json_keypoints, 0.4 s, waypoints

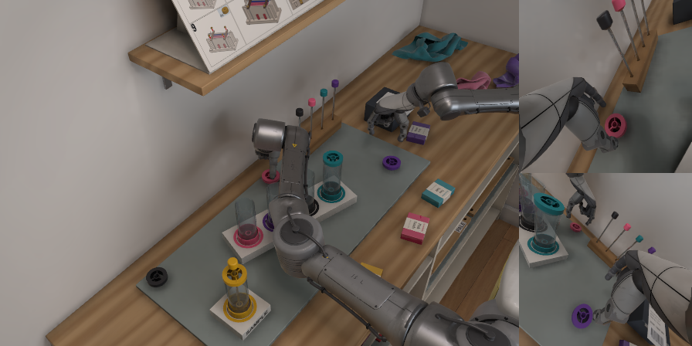R 580 -358 135, 0 0 -100, 98 18 0, 45, tips 12 9 134, 16 93 136, 7 47 80, -11 43 71. L 811 -112 73, -1 0 -100, -75 66 0, 44, tips 12 -9 134, 17 -92 136, 7 -47 80, -11 -44 71. Base. Camera 92 701 1084, 50 -52 -69, -76 -64 -6
{"right": {"points": [580.4, -358.1, 254.9, 548.7, -364.1, 134.9, 612.3, -352.3, 134.9], "thumb": [11.8, 9.1, 133.8], "index": [16.2, 92.6, 135.7], "middle": [7.0, 47.5, 80.1], "ring": [-11.1, 43.4, 71.0]}, "left": {"points": [811.7, -111.7, 192.8, 786.6, -90.8, 72.9, 835.1, -133.0, 72.6], "thumb": [11.8, -8.9, 133.8], "index": [16.5, -92.1, 135.5], "middle": [7.0, -46.8, 79.9], "ring": [-10.8, -43.8, 71.1]}, "base": [0.0, 0.0, 0.000]}

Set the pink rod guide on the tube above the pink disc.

{"right": {"points": [580.3, -357.8, 255.0, 548.6, -363.7, 135.0, 612.2, -351.9, 135.0], "thumb": [11.7, 9.5, 133.9], "index": [16.3, 92.3, 135.7], "middle": [7.0, 47.5, 80.2], "ring": [-11.1, 43.3, 70.4]}, "left": {"points": [814.9, -111.2, 168.4, 790.2, -90.6, 48.4, 839.8, -132.2, 48.4], "thumb": [11.5, -9.5, 133.9], "index": [16.6, -91.1, 135.5], "middle": [7.0, -47.7, 79.1], "ring": [-10.8, -44.0, 71.1]}, "base": [0.0, -0.1, 0.000]}
